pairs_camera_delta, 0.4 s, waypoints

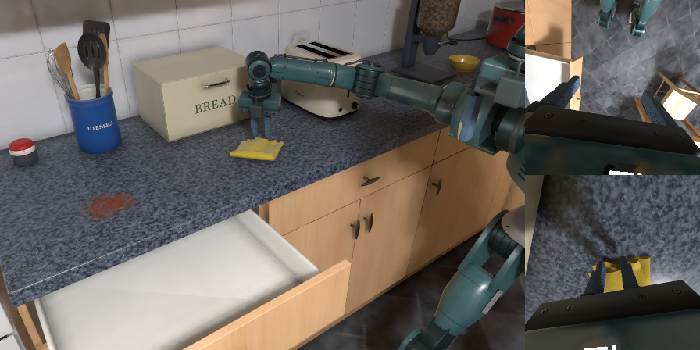R -3 -124 1248, 4 76 64, 97 12 -21, 26. L 350 -39 621, 1 84 54, 57 44 -69, 110. Camera 1503, -1 -84 -54

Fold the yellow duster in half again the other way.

R: position x=-2 y=-16 z=-16 rotation rx=+0.0 ry=+0.0 rz=+0.1 | L: position x=+0 y=+0 z=+0
